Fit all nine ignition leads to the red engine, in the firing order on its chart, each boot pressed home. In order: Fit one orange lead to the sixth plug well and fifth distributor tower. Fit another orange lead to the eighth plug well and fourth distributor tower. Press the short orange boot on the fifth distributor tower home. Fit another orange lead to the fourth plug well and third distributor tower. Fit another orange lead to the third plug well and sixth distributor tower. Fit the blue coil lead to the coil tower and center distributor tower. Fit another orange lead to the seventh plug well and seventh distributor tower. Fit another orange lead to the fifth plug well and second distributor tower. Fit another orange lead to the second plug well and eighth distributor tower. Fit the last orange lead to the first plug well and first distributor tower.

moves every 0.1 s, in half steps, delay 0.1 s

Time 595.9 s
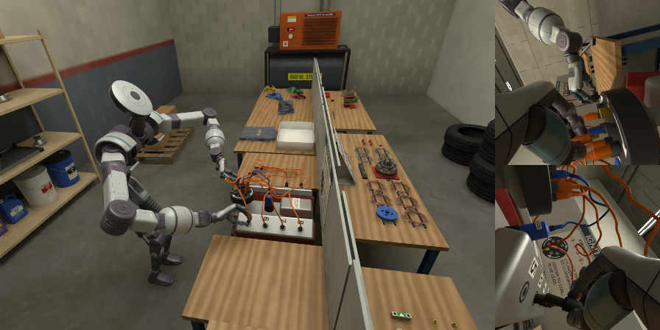C531 R488760527585544472551439560013t521539654i534572656m509571655e356689461 L474741602587533464534513593007t520457653i534430655m510428654e416692753

R500498500 L502500502
R500498502
hold
hold
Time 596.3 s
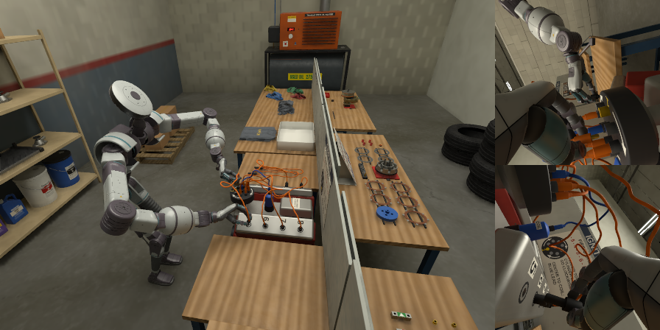C531 R488760527585544472552439560013t521539654i534572656m509571655e356689461 L475742602587533464534513593007t520457653i534430655m510428654e416692753

hold
hold
hold
hold
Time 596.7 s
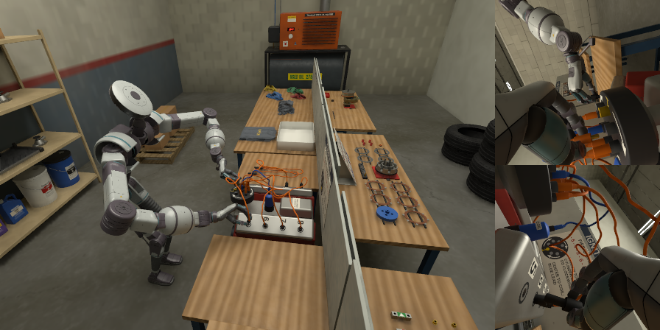C531 R488760527585544472552439560013t521539654i534572656m509571655e356689461 L475742602587533464534513593007t520457653i534430655m510428654e416692753

hold
hold
hold
hold
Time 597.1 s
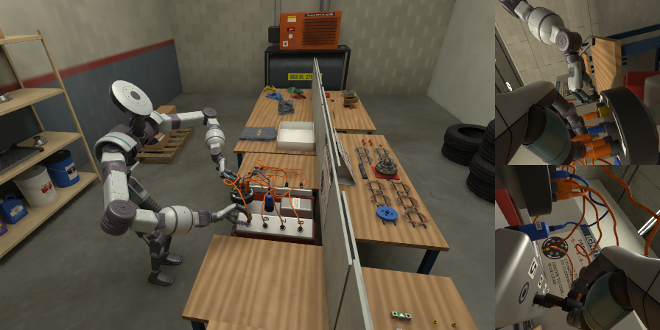C531 R488760527585544472552439560013t521539654i534572656m509571655e356689461 L475742602587533464534513593007t520457653i534430655m510428654e416692753

hold
hold
R500518510500498502500 L498502500498500498500
R499534522e522510511 L498506500494500496500
R501534522498498502500 L498508500492500496500
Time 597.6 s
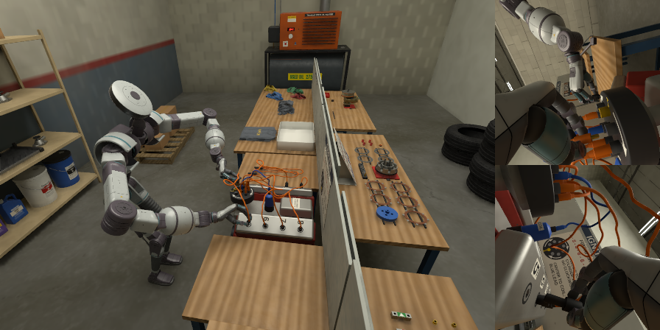C531 R488764529585545473552439561013t521539654i534572656m509571655e358690462 L474742602588531463534514593007t520457653i534430655m510428654e415695753

R501522518 L498506500492500496500
R502514510 L496504500494500494500
R500510504 L496506500494498494500
R504502500 L496504498492498494500
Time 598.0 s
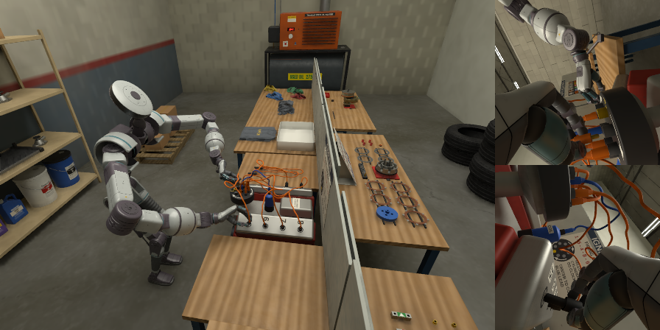C531 R489767531585545473551440561013t521539654i534572656m509571655e361692464 L474743602589526462534517592007t520457653i534430655m510428654e412702754

R506502500 L496506498492500496500
R510500502 L498506500492500496500
R510502500 L498506500494500494500
R504504502 L496506500494500494500
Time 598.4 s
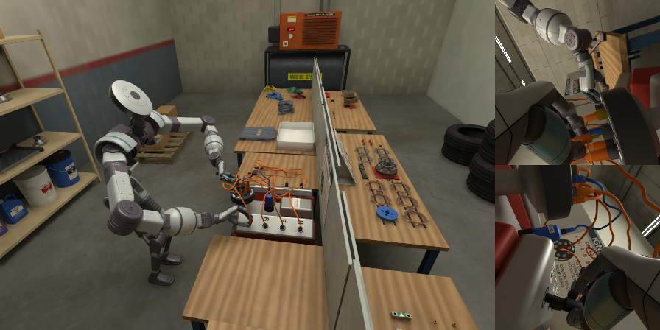C531 R490768531585545473551440561013t521539654i534572656m509571655e362692464 L473744602590521461535520592007t520457653i534430655m510428654e409710755

R498506504 L496506498492498496500
R498510506 L498508500
R500508504 L502508500498500498500
R502506502 L504508498
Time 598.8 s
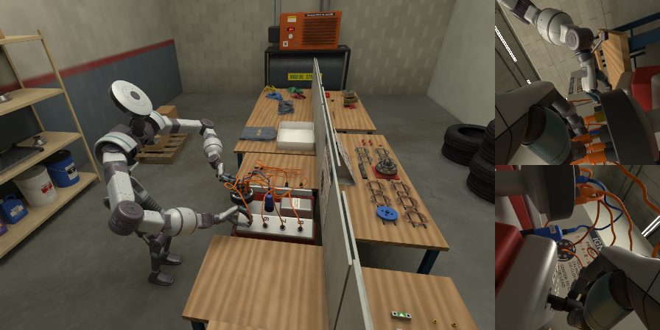C531 R490769532585545473551440561013t521539653i534572656m509572655e362693465 L473745602590518461535522591007t520457653i534430655m510428654e406715755

L502512498
hold
Lt506468487m498515493
hold
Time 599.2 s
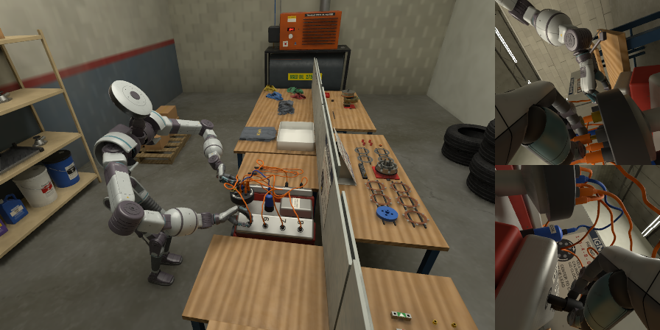C531 R490769532585545473551440561013t521539653i534572656m509572655e362693465 L473746601590518461535522591007t519457653i534430655m509428654e406717754

hold
hold
R498504504502498502500 L500504500496500502500
R494502504502498504500t504531490i497483494m499485493 L502506504494500502500t506471489i497516494m499513494
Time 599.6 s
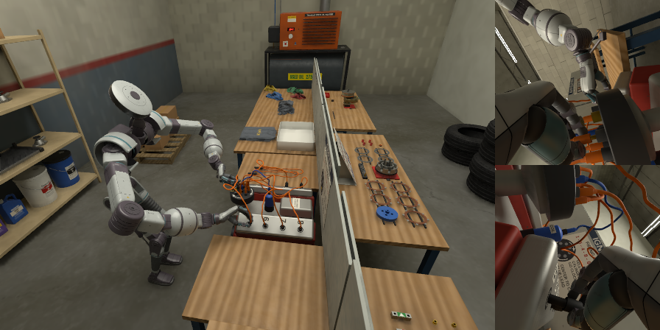C531 R490769532585545473551440561013t520539653i534572656m509572655e362693465 L473746601590518461535522591007t519456653i534430655m509428655e406717754

R492502506502498504500t504529490i497484494m499486493 L502508506492500502500t505474490i497514494
R492502506502498504500t503527491i497485494m499487493 L500508506492500502500t505475492i497514495m500512495
R492504506502498504500t503527492i497485495m500488494 L500508504t505476492i497513495m500511495
R492502506504498504500t503526492i497486495 Lt505477492
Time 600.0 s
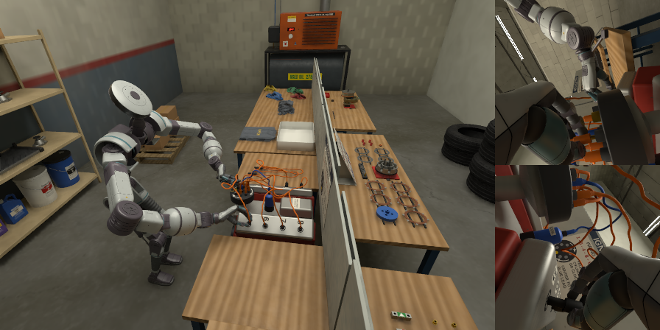C531 R488768533584547475552440561013t520538654i535571655m508571655e361693464 L473747602590517460535527590007t519456653i534430655m509428655e402723755

R492502506504496504500t503526492
R494504504502496504500m499489495e496490496 L502506502500500502500t505478492
R498504502502498504500t503525492 Lt504478493
R498504504504498506500i497488496
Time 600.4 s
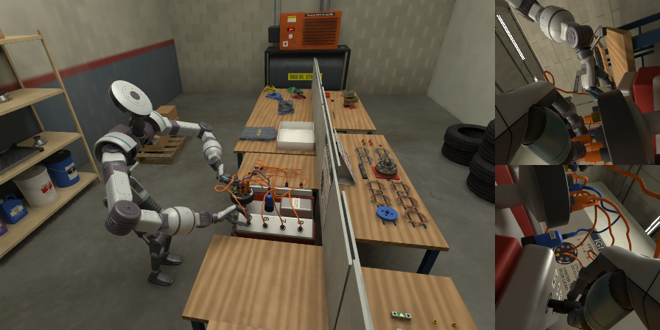C531 R487768534584550477552440561012t520539654i535570655m509571655e360691463 L473747602590517460535528590007t519456653i534430655m509428655e401723755

R498508504t503524493 Lt504479493m499510496
R500510506504496504500m499489496 Li497513496
R502512506504496506500
R502514506
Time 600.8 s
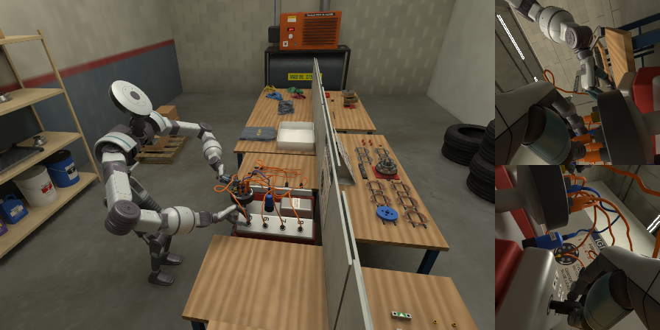C531 R487769534583552480553440561012t519539654i534570655m509571655e359691463 L473747602590517460535528590007t519457653i534430656m509427655e401723755

R500514506502498504500
hold
R502514506
R502514504500498504500
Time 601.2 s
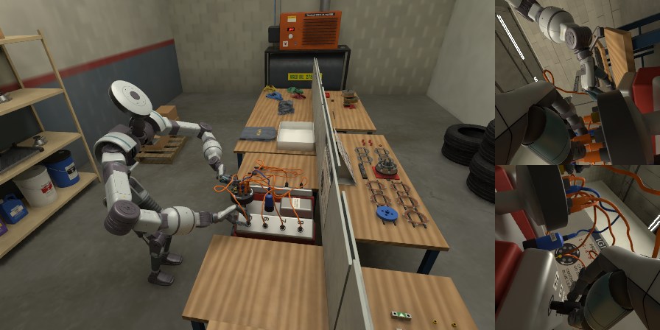C531 R486769535583553480553440560011t519539654i534570655m509571655e359691463 L473747602590517460535528590008t519457653i534430656m509427655e401723755

hold
hold
hold
R502504502
R500498500t504523493m499490496
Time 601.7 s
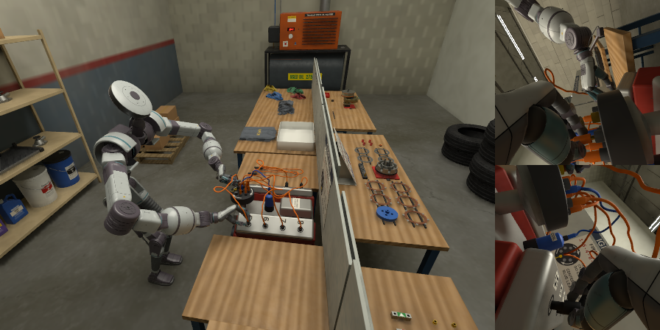C531 R486769535582553480553441561011t519539654i534570655m509571655e359691463 L473747602590517460535528590008t519457653i534430656m509427655e401723755

R500496500t503517495i498495497m500495497
Rt502504498i500505499m500504499 L502504502
Rt502496499i500512500m500511500
Rt502495499i501513500m500511500
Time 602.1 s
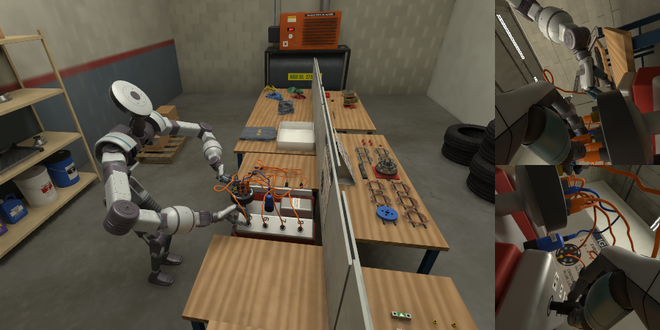C531 R486768535582554481553441561014t520539653i534572654m509574654e358690462 L473747602590517460535528590008t519457653i534430656m509427655e401723755

Rt501494500i500510500
Ri500504500m500503500
R502502498t500499500i499500500
Rm500499500
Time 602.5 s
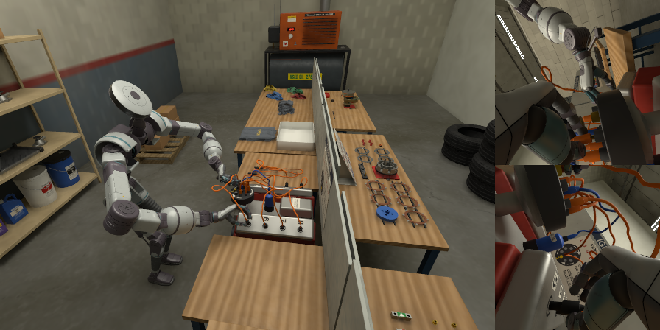C531 R486768535582554481553441561030t522533653i534583655m509583654e358690462 L473747602590517460535528590008t519457653i534430656m509427655e401723755

R502502498492496502500
R504504500484490505500e506480500
R504506498482488505500
R504506500484490505500
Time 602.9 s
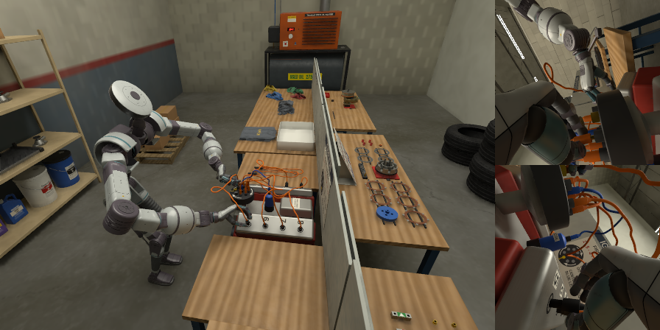C531 R487768534582554481551447567029t522533653i533582654m509582654e359687462 L473747602590517460535528590008t519457653i534430656m509427655e401723755

R502504500490494504500
R502500500
hold
Rt500501500i500499500m500498500
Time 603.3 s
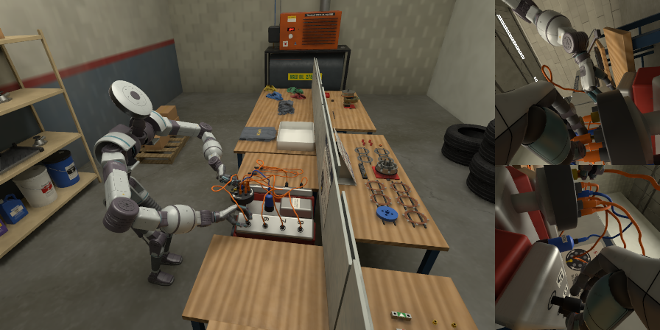C531 R487769534582554480550452572029t522533653i533582654m509582654e359686462 L473747602590517460535528590008t519457653i534430656m509427655e401723755

Rt500504500i500495500m500495500
hold
Rt500504500i500495500m500495500
Rt500503500i500495500m500495500
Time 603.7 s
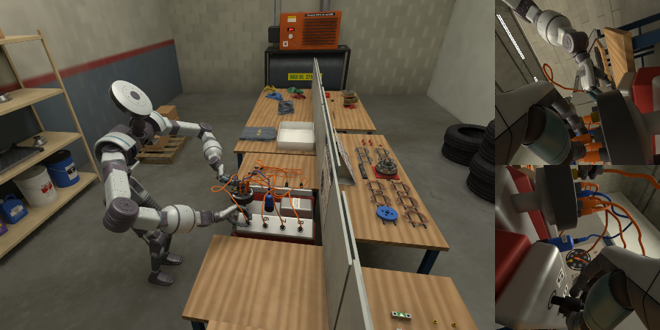C531 R487769534581555480550452572022t522536653i533578655m509578654e359686462 L473747602590517460535528590008t519457653i534430656m509427655e401723755

Rt500503500i500495500m500495500
Rt500499500i500501500m500495500
Rt499500500i500498500m500499500
Rt500507499i499496499m500498499
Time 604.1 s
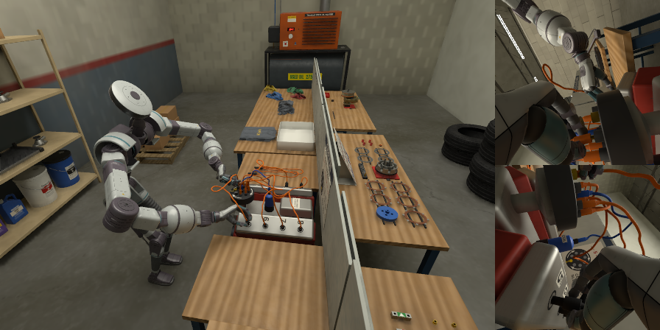C531 R487769534582554480550452572018t522537653i534576655m509573655e359686462 L473747602590517460535528590008t519457653i534430656m509427655e401723755

Rt501513497i499492498m499496498
hold
Rt501512497i499492498m499494498
Rt501512497
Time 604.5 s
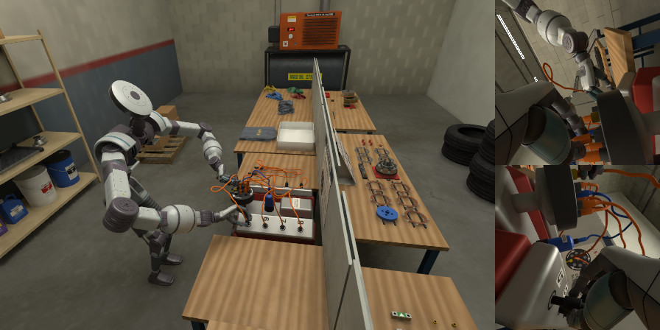C531 R487769534581555480550452572015t522539653i534575655m509572654e359686462 L473747602590517460535528590008t519457653i534430656m509427655e401723755

Rt501513497i499491498m500495498
Rt501515496i499490497m500495498
Rt501516495m500494497
Rt501517495i498489496
R500504502t503528490i497483494m499488494 Lt506467487i496519492m498517492
R502508504t506543479i495475489m499481489 Lt509452475i494527487m498524487
R502512508t507548476i495473488m498479488 L502506502t509450473i494528486m498525486
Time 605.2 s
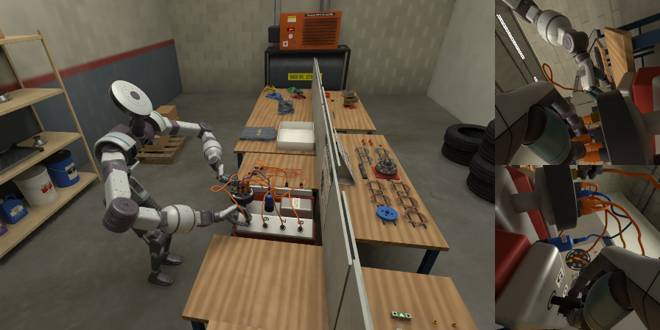C531 R487769534582554480550452572012t522540653i535575655m509570654e359687462 L473747602590517460535528590006t519456653i534430656m507428655e401723755

R500518510t507548475i494472487m498479488 L502508502t510450473e500500500
R498524514i493474488m494478488 L504510504
R497530516i489476490 L504514504t510450473
R499532516 L504516504
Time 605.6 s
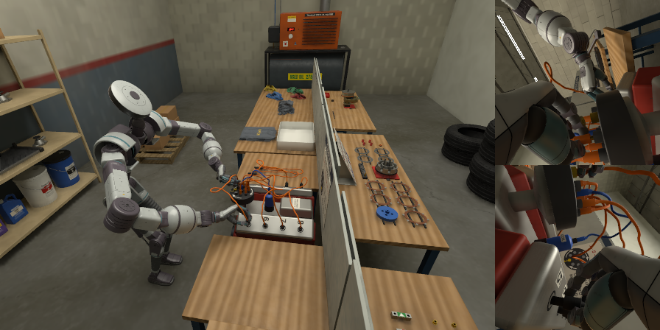C531 R488769534582553480550450571010t521541653i538573655m510569653e360688463 L473748602590516460535528590006t518455653i536431655m508428655e401724755

R499536520 L506518506
R499540522i493473488 L506522506
R499544526 L508524506
R501546528 L508526506
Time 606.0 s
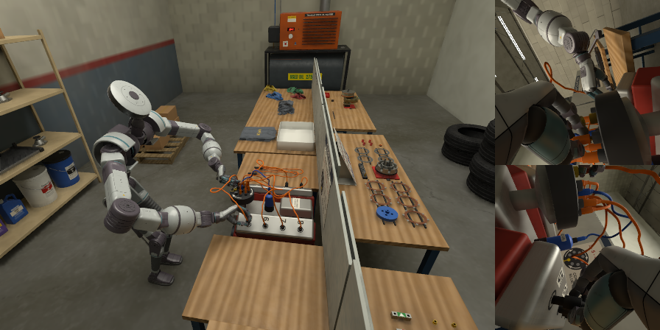C531 R488771535582553479550451571010t522541653i527575655m510569653e361689463 L473749602590516460535528589005t516455653i536431655m507427655e400725755

R501536528e522504511 L508526506
R499524524e518500509 L508526508
Re510500504 L508524508i492528487m499528485
hold
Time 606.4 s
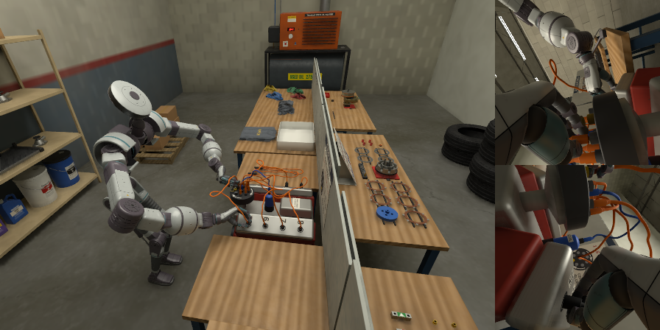C531 R488774536582553480550451572010t522540653i526574655m510568653e364690465 L473749602590516460535528589004t514453652i536430656m508425656e400726755

hold
hold
hold
hold
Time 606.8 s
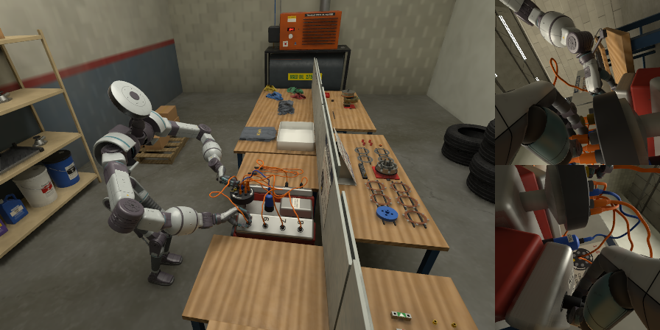C531 R488774536582554480550451572010t522540653i526574655m510568653e364689465 L473749602590516459535529589004t514452652i535430656m510425656e400727755

hold
hold
hold
L510522510496500504500
L510524514492500506500e472534501
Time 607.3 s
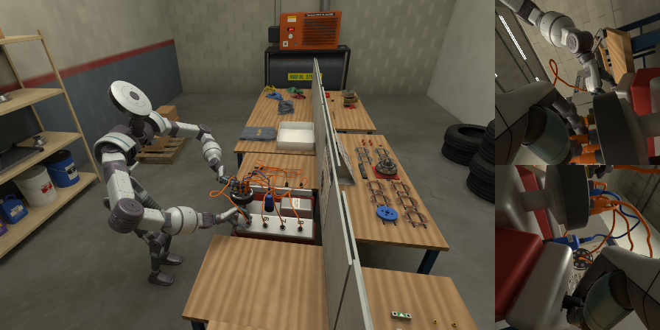C531 R488774536582554480550451572010t522540653i526574655m510568652e364689465 L473749602590516459535529589004t514452652i535430656m510425656e398728755

L505526516492498496500e468540501
L502528514498498486500e472534499
L500526508508498486500
L500522502518498493500
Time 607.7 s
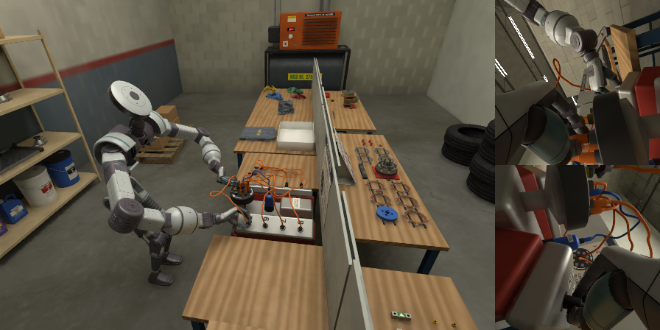C531 R488774536582554480550451572010t522540653i526574655m510567652e364689465 L472750602591509458537532587004t514451651i536429656m510423657e394734754

L502520500524498501500
R497516518500498504500 L506520498524500511500e550430502
L510520500515500519500t513453474i492530486m497530483e538444501
R497516520 L514520504505500524500e520468501
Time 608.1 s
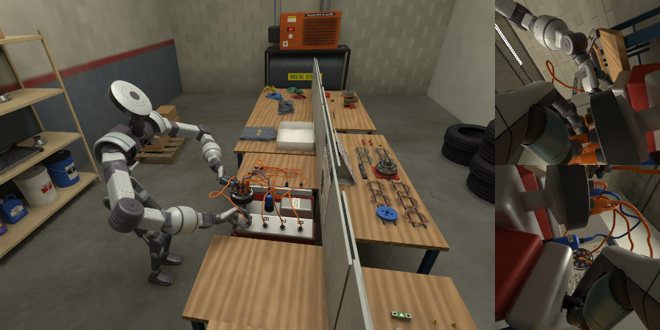C531 R488774536582554479550452572010t522540653i526573654m509567652e364689465 L473749602591516461536522591004t515452652i536429656m510425657e402724754

L514520508495500520500
L514520512486500512500
L510522514486498500500
L504520512492498488500
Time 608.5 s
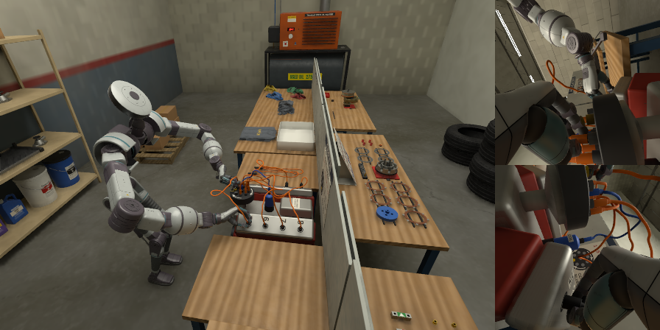C531 R488774536582554479550452572010t522540653i526573654m509567652e364689465 L473750602588524459534530589004t513451651i535429656m508424657e399727755

L504516508500498488500
L504516506506498492500
L504514506508498496500
hold
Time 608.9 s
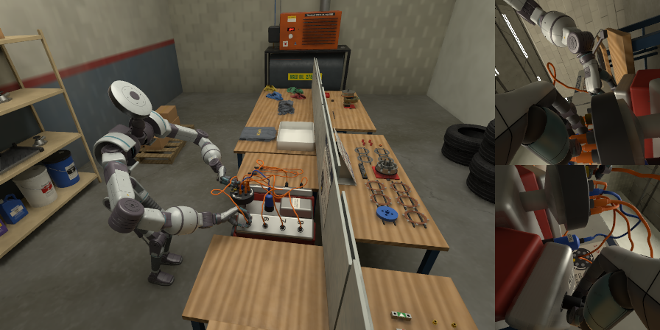C531 R488774536582554479550452572010t522540653i526573654m509567652e364689465 L473751602590517459535530589004t513451651i535429656m508424657e393736753

hold
hold
hold
R498510510 L504510504
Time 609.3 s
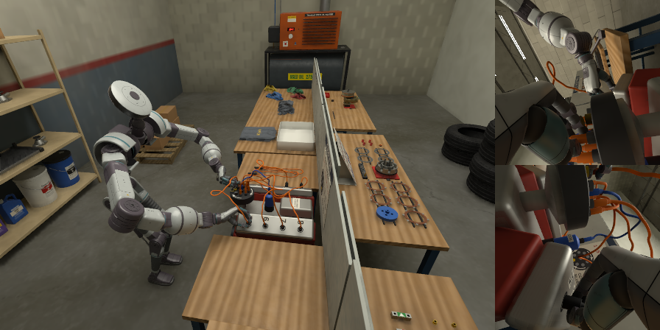C531 R488774536582554479550452572010t522540653i526573654m509567652e364689465 L473751602590517459535529589004t514451651i535429656m508424657e394734754

R500504504 L502506502
R500498500 L502500504
R500494500 L502494504
R500494500 L502494504
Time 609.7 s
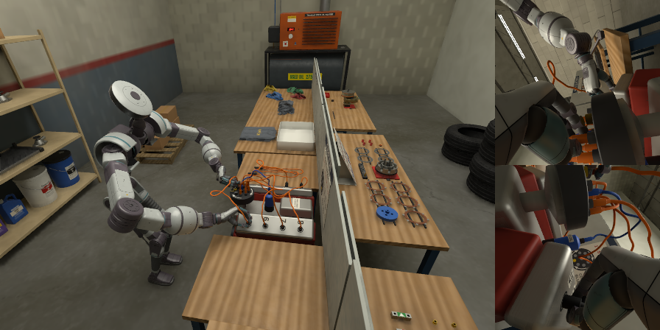C531 R489774536581555480550452572010t524540653i526573655m510567652e363689464 L473750602590518460535529589004t515451652i535429656m508424657e396732754

hold
Rt505549475i503472488m497482490
hold
Rt504548477m498483491 Lt513454476i493528487
R498498502t502536485i505480492m499492496 L502498504t511466484i494522490m499523487
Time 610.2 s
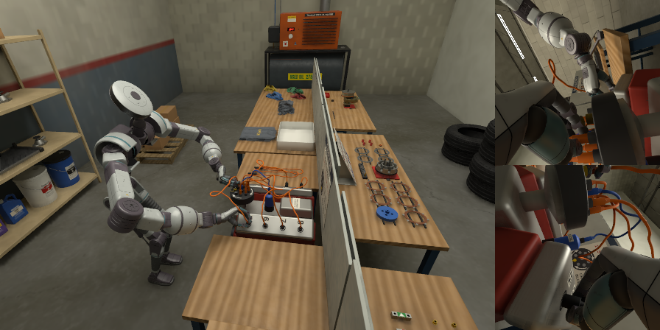C531 R489774536581555480550453572008t524541653i525573655m509564651e362688464 L473750602590518460535528589004t515452652i535429656m508425657e396731754

R496498504t499510496i506495497m500509501 L500498504t508491496i498505496m500508494
R484490507t497491500i506508499m501521503 L486494510t507509501i500494498m501497497
R468486511t494488501i503511499m501523504 L469486517t507512502i500492499m501496498
R458480507t496489501i502511500m501516503 L455482525t505512502i499492500m501497498
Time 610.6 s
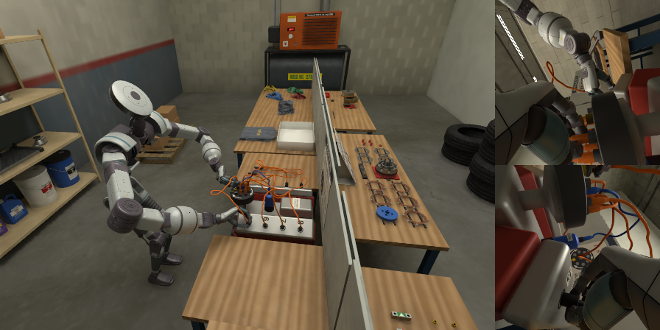C531 R488773536581555480550452572020t523537652i532578654m508576653e360688463 L472749603590518460535528590011t520456652i534426654m509422655e395730756

R458478495i501506500m501506501e465486483 L453478530t501507501i499496500
R465480475t500499500i500501500m500501500e459482481 L454474544t500501500
R473482457i500498500e449484478 L460464561502502502500t499500500i500499500
R480480445t501502500e443488478 L486450574508508508500t499504500i500496501m500496501
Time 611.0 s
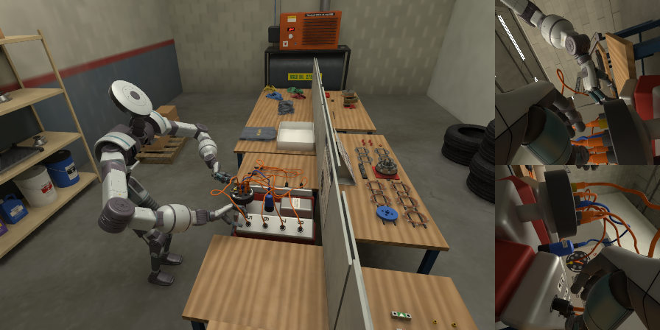C531 R479768533581555480550452572037t521529653i534586654m509586654e351685459 L462744611590518460535528590024t522464653i533420654m510420654e388723766

R486476441e447490482 L515438579512514514500t499506500i500494501m499494501
R494478444e458488487 L530446567512514514500t500505500i500496500
R500482448m500497499 L532460547512512514500
R504484450m499495499 L533468535512510512500
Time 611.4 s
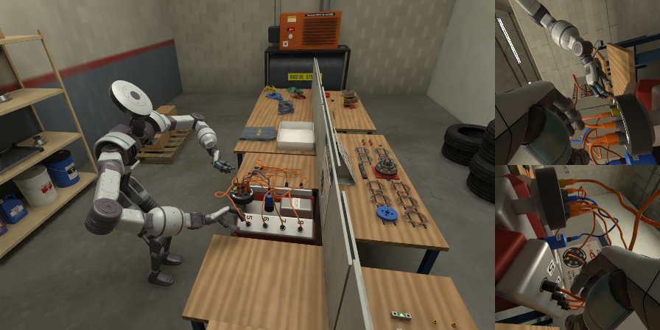C531 R477763522581555481550453573036t521531653i534585654m510589655e342682455 L464734626584528454540524588034t521470653i533415655m509414655e385702776

R504482448 L533466535510508512500
R502482450 L535474541512506514500
R502476448m500501500 L538478549511506516500e502440506
R504472446 L544480556513508518500e498456506
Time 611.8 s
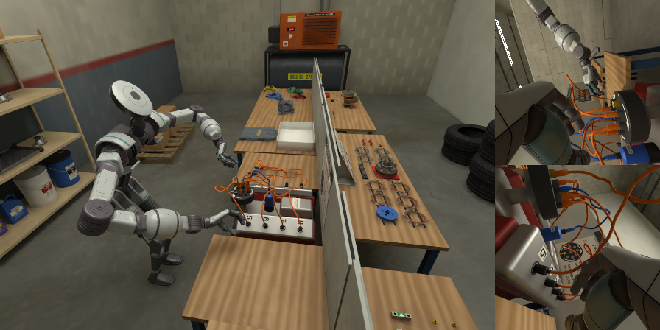C531 R477759511581555480550452572033t521531653i534585654m509584654e335681454 L470728633578539452543522588035t521470653i533415655m509414655e386687779

R504466440 L550492562517506525500e502466502
R504450432 L560506570519506529500e510472496
R502444432 L567514578521504531500
R502450444 L569514578523502533500
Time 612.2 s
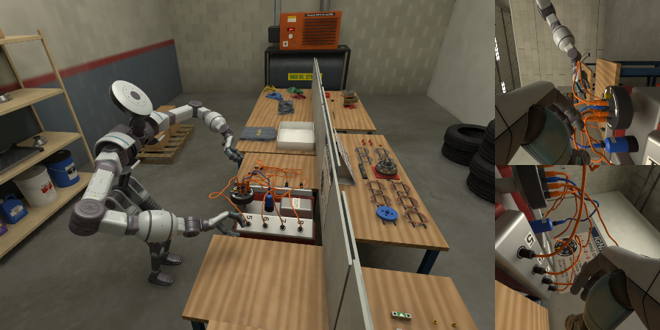C531 R478750498581555480550452572034t521531653i534585654m509585654e326679452 L481728647567558454544519588035t521470653i533415655m509414655e387682779

R501468464 L568516574523500535500
R503484484 L568516572521498535500
L566518570521496535500
L564520566521494535500
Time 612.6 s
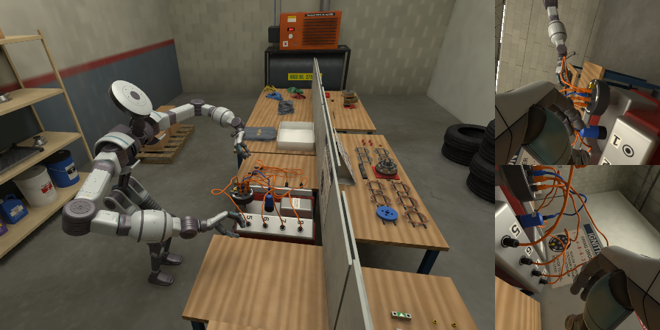C531 R478744492581555480550452572034t521531653i534585654m509585654e323679452 L494732664550579464540517590035t521470653i533415655m509414655e395678774

L558530558521492535500e553482460
L552544548521492535500e560486452
L549558538519492535500e562496446
L547566532519490535500
